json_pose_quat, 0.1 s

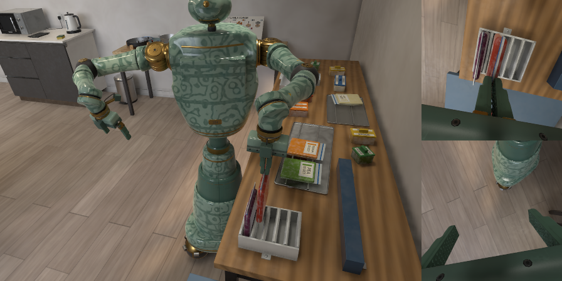R 295 -398 1094, -31 14 -94, 42 91 0, 110. L 595 174 1143, -1 -3 -100, 25 97 -3, 4. Base. Camera 1271 78 1702, -83 -8 -55, -6 100 -6
{"right": {"position": [0.295, -0.398, 1.094], "rotation": [0.171, -0.213, -0.961, -0.037], "gripper": 0.110}, "left": {"position": [0.595, 0.174, 1.143], "rotation": [0.001, -0.128, -0.992, 0.015], "gripper": 0.004}, "base": [0.000, 0.000, 0.000]}

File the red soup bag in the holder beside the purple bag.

{"right": {"position": [0.294, -0.398, 1.094]}, "left": {"position": [0.597, 0.171, 1.144], "rotation": [-0.002, -0.128, -0.992, 0.015], "gripper": 0.000}}
